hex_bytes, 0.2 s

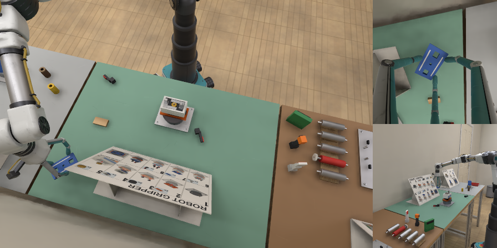R -444 803 179, 0 100 0, -57 0 82, 66, tips 0 -45 199, 31 19 199, -33 19 199. Base. Camera 875, 2 92 39, 100 -2 0

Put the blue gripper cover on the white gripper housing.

5908B36BC80B7F54FAB5780080080080E7F98097EC7FF80E800800800
